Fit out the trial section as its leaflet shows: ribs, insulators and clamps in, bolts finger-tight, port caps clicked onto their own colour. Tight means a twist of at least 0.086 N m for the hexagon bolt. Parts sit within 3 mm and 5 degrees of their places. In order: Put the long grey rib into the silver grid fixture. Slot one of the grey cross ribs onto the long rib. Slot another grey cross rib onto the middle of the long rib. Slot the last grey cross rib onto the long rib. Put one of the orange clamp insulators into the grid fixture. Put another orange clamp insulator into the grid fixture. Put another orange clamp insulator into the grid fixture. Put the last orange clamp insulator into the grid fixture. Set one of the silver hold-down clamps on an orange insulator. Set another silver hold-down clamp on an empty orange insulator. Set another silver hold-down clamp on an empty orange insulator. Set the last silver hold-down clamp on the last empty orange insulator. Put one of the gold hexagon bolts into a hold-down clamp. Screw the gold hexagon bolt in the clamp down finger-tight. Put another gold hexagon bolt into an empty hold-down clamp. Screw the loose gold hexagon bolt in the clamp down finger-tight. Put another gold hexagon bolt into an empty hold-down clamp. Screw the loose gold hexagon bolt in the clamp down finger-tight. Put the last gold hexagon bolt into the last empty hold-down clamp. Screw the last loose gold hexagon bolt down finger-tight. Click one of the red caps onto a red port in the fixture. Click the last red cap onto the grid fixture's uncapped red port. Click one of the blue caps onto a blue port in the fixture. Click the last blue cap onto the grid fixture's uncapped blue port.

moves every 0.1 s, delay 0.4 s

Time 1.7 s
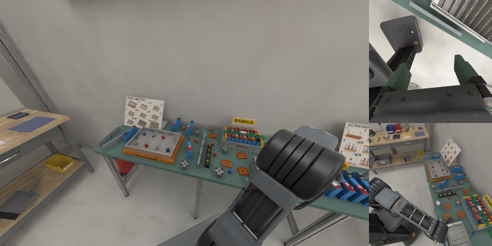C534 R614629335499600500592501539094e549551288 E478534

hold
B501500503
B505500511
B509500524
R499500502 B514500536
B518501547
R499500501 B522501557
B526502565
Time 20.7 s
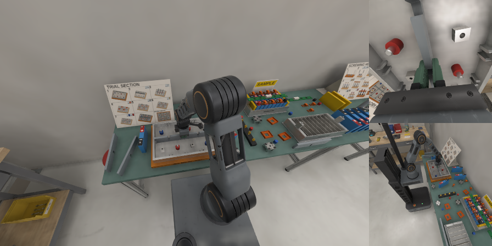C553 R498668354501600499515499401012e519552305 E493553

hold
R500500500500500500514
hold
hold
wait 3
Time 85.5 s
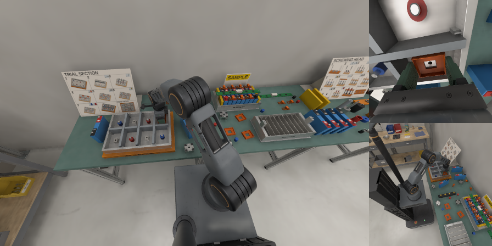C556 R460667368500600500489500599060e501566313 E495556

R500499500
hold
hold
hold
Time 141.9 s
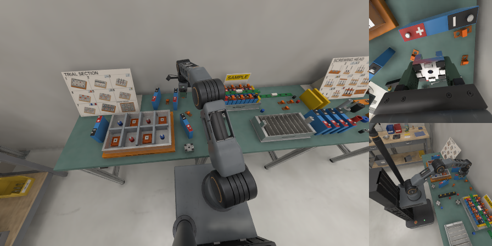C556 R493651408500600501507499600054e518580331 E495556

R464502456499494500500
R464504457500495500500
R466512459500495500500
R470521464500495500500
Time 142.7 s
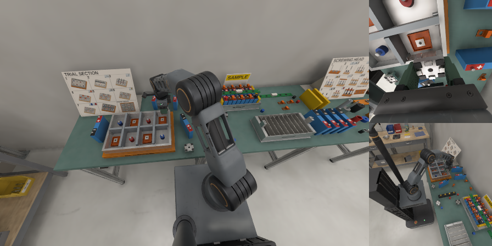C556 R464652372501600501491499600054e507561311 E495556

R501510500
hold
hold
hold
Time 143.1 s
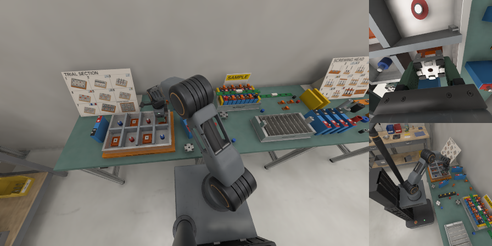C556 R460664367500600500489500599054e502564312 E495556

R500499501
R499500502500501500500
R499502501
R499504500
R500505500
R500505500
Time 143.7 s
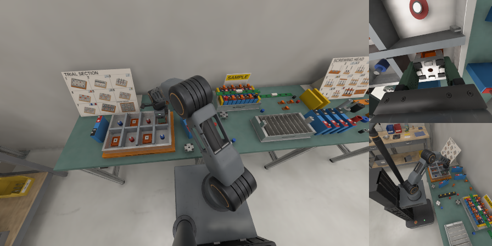C556 R460665367500600500489500599054e502565313 E495556

R500505500
R500506500
R500505500
hold
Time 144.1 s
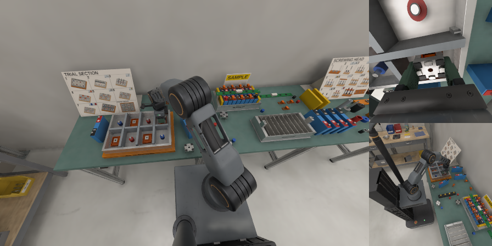C556 R460667368500600500490500599054e501566313 E495556

R500500500
hold
hold
hold
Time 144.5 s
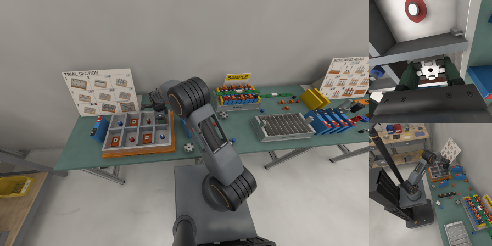C556 R460669368500600500490500599054e501567314 E495556

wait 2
R501500500500500500510
R501500500500500500508
hold
R500500500
R500496500
R500488500
R504477498500502500500
R512467495500506500500
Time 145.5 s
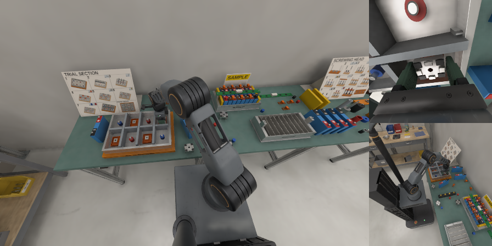C556 R460669368500600500490500599062e501567314 E495556

R523464491500512500500
R535470486500518500500
R543480483499523500500
R547489481499525500500
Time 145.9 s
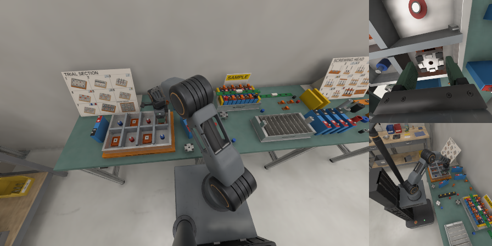C556 R461662367500600500492500600062e502565312 E495556

R549494481500526500500
R549498480500527499500
R549500480499527499500
R550501480499527500500
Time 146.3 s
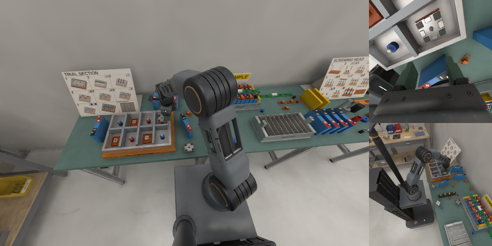C556 R476651362500600500519500598062e512553304 E495556

R549500481500526500500
R547500482500525499500
R541500484500522499500
R532501487499517500500
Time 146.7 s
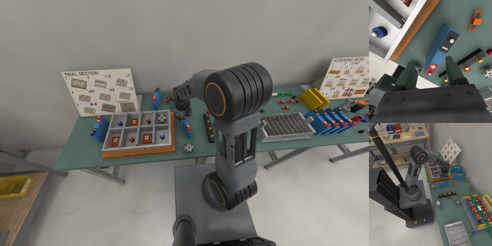C556 R497650353500600500555500584062e523546296 E495556

R520501492500511500500
R509500497
hold
R500500500
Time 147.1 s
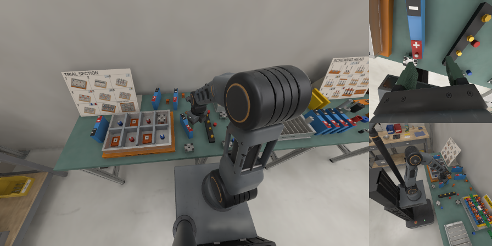C556 R515650346500600500580500560062e531542288 E495556

hold
B500500499
B498500493
B495500484
B492500473
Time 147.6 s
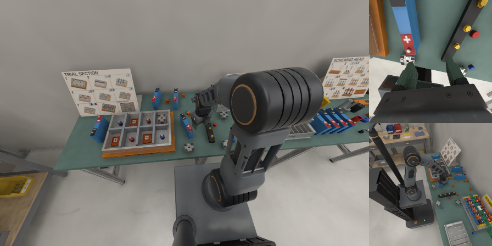C556 R519650345500600500583500555062e533541285 E495556

R501500500 B489500463
R501500500 B486501454
B484501445
B482501439
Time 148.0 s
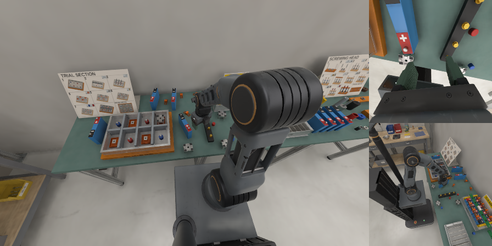C556 R519650345500600500583500555062e532541286 E495556

B480501433
R501500500 B478502428
B477502423
B476502420
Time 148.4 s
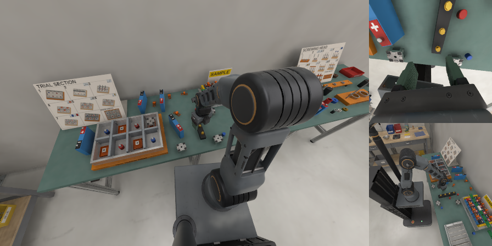C556 R519650345500600500583500555062e532541286 E495556

R500500500500501500500 B475502418
B475502416
B475502417
B475502419
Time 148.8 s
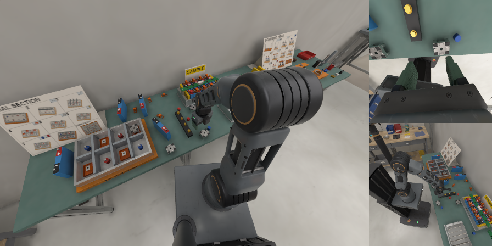C556 R519650345500600500583500555062e531541287 E495556

B476502421
B477502425
B479502430
B481502436
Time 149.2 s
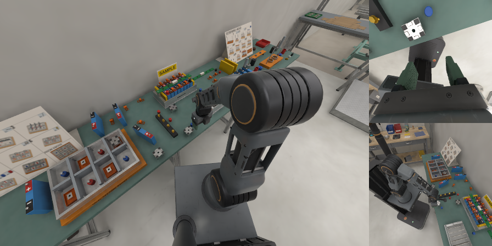C556 R519650345500600500584500554062e531541287 E495556

B483501443
R499500500 B485501450
B487501458
B490501466
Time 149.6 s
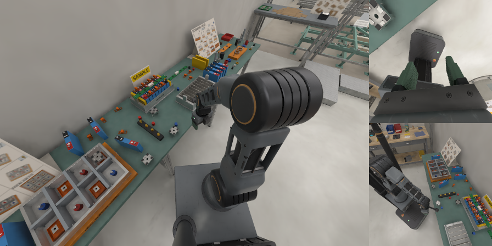C556 R519650345500600500584500554062e532541287 E495556

B493501476
B496501486
R499500500500499500500 B497501497
B491501509
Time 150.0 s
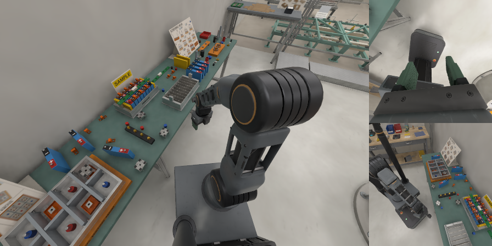C556 R519650345500600500584500554062e532541286 E495556

B479500523
B466499539
R499499498 B455498553
B446497561
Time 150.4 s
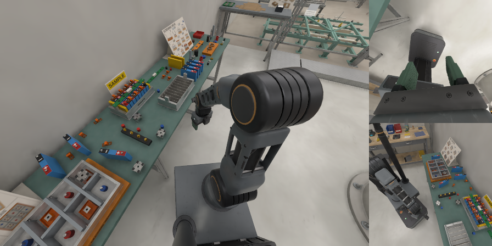C556 R519650345500600500583500555062e533541286 E495556

B439496568
B435495573
B433495574
B435495571
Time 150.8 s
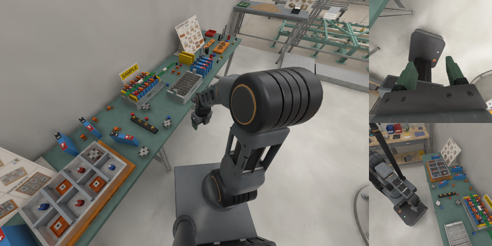C556 R519650345500600500583500555062e533541288 E495556

B439496565
B446496557
B454497548
B465498536
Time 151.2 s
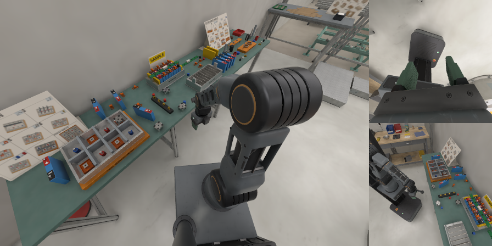C556 R519650345500600500583500555062e533541289 E495556

B477499521
R501500501
R501500502
hold
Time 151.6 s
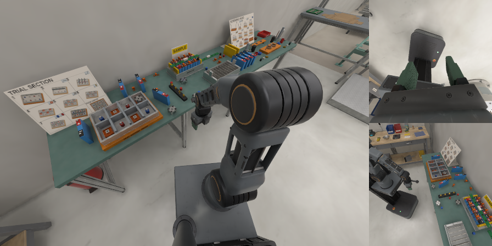C556 R519650345500600500583500555062e533541288 E495556

hold
R500500499
hold
hold
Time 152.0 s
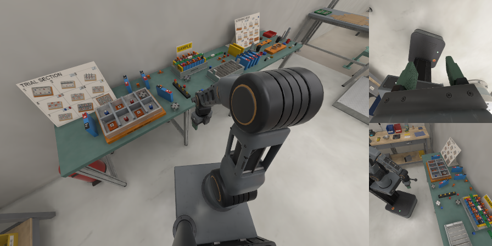C556 R519650345500600500583500555062e533541285 E495556

hold
B503500503
B510500510
B522500523
B534501536
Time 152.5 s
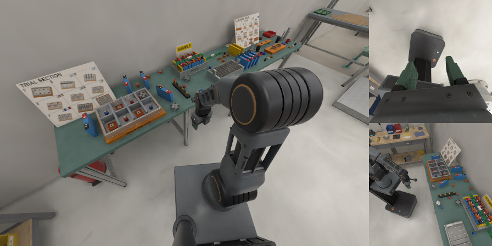C556 R519650345500600500583500555062e533541285 E495556

B545502548
R499500501 B553503556
B560504562
B565504567
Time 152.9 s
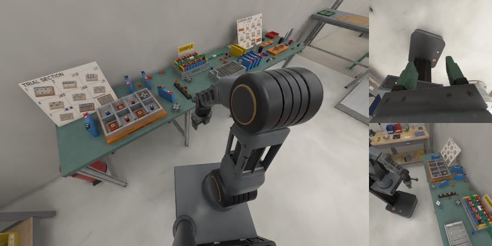C556 R519650345500600500583500555062e532541286 E495556

B568505568
R499500500 B568505568
B566505566
B563504560
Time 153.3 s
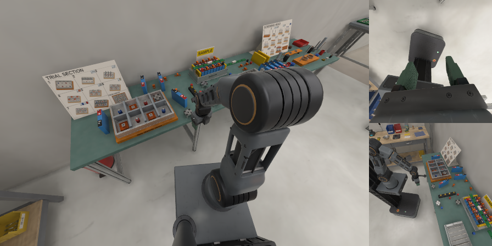C556 R519650345500600500583500555062e532541286 E495556

B557503554
B549503546
B538502538
B527502526
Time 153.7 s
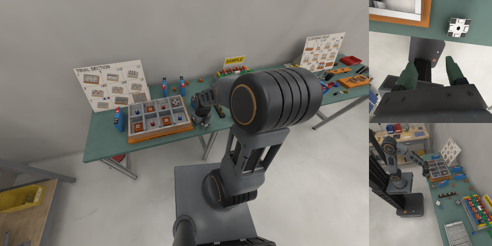C556 R519650345500600500583500555062e532541286 E495556

R501500499 B515501513
R502500499
hold
hold
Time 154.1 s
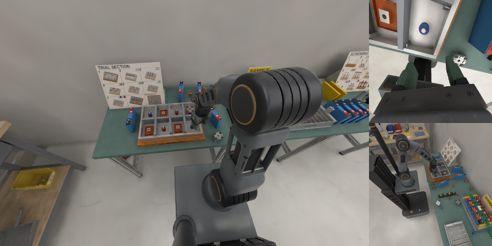C556 R519650345500600500583500555062e533541285 E495556

hold
R503490499500501500508 B500500500
R510481497500503500500
R526481493500509500500
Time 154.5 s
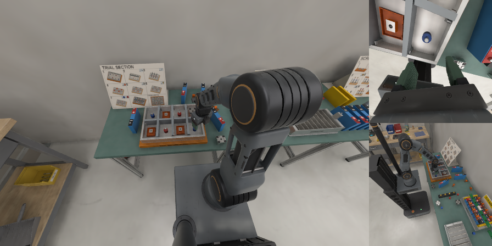C556 R519650345500600500583500555062e532541286 E495556

R542488488500515500500
R552495485500519500500
R554502484500519500500
R550516486499518499500
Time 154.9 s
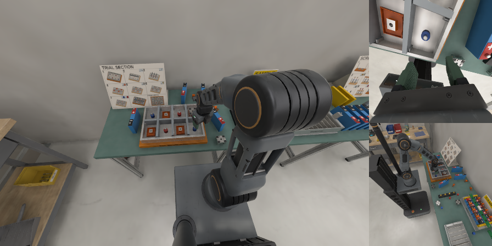C556 R521646345500600500584500554063e534540282 E495556

R543530488499516499500
R530542492500511499500
R516547495500505499500
R506542497500502499500
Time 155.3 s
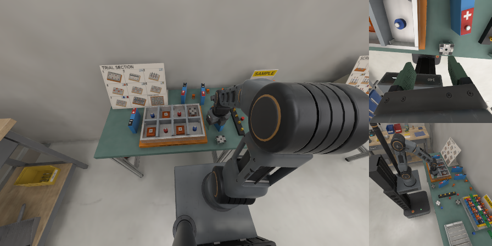C556 R540643339499600501595501532070e538539274 E495556

R502530499
R501516500
R500506500
hold
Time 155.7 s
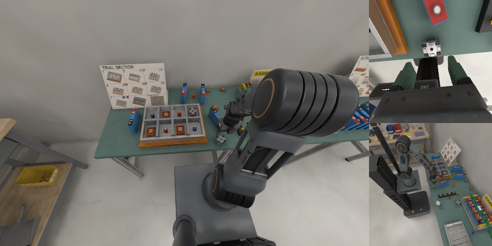C556 R553659336499600500599501516070e542541286 E495556

hold
R500508500
R500517501500501500500
R500523501
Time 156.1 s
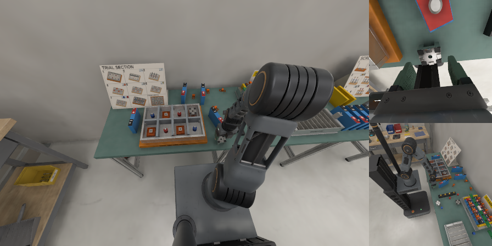C556 R554667335500600500599500515070e544544294 E495556

R500523500
R500520499
R500515500
R500508500
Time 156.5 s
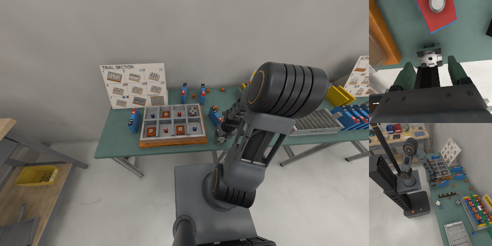C556 R554671336500600500599500515070e545545297 E495556

hold
hold
R500499500500500500460
R500500500500500500460
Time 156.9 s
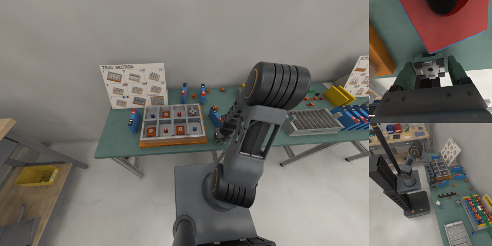C556 R554679335500600500599500514070e547550305 E495556

R500500500500500500460
R500500500500500500460
R500500500500500500460
R500500500500500500490
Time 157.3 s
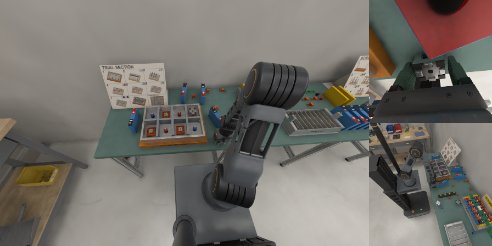C556 R554680335500600500599500514070e547550306 E495556

R500500500500500500490
R500500500500500500490
hold
hold
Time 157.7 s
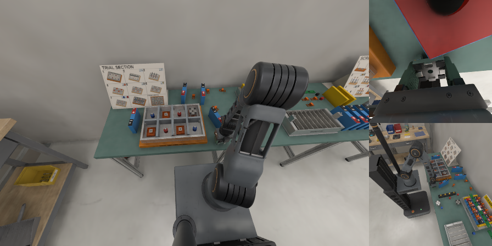C556 R554680336500600500599500514054e547550306 E495556

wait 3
R500489500
R500476500
R499461500
R496452501500498500500
R486450504500490500500
R474454506499482500500
R461467509499474500500
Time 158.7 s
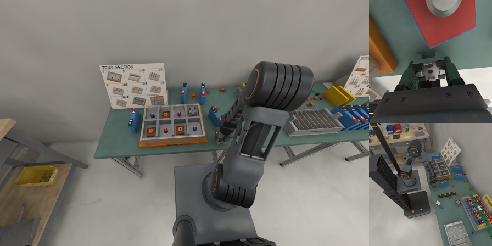C556 R554675335500600500599500514054e546548301 E495556

R453479512500468500500
R450490513500465501500
R449496513500464501500
R448499512500464501500
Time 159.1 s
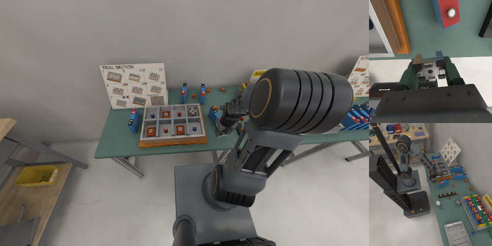C556 R548655337500600500596500527054e540540283 E495556

R448500512500464501500
R448502512500464501500
R449505512500465500500
R449512512500466500500
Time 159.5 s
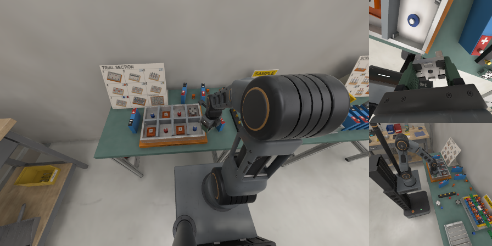C556 R528649341500600500573500568054e535540281 E495556

R452520511500468501500
R464526509500475501500
R478528505500484501500
R489525502500492501500
